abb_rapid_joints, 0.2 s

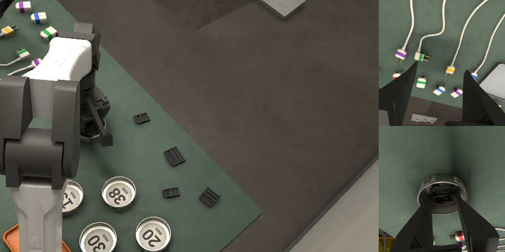R joints 38 36 80 55 84 -38, 401 -42 865, 6 18 -98, -97 24 -2, 40. L joints 1 24 73 82 91 3, 396 296 981, 1 2 -100, -3 100 2, 75. Camera 80 -445 1607, 53 26 -81, 61 -78 15
T_ROB_R: MoveAbsJ [38.4,36.5,79.5,54.9,84.3,-37.5], vmax, fine, tool0;
T_ROB_R: g_MoveTo 39.6;
T_ROB_L: MoveAbsJ [1.1,23.8,73.3,82.2,91.3,2.6], vmax, fine, tool0;
T_ROB_L: g_MoveTo 75.0;

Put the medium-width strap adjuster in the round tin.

T_ROB_R: g_MoveTo 44.9;
